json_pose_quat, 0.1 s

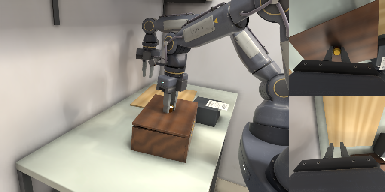R 602 -280 143, 1 0 -100, -100 4 -1, 21. L 446 13 113, 3 -3 -100, -47 -88 1, 25. Base. Camera 361 717 416, 23 -91 -35, -96 -26 5
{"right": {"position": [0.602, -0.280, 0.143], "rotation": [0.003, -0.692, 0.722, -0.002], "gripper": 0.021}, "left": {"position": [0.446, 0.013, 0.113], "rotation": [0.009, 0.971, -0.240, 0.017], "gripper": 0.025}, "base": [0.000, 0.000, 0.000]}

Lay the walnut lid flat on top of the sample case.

{"left": {"position": [0.445, 0.016, 0.113], "rotation": [0.009, 0.971, -0.240, 0.012], "gripper": 0.016}}
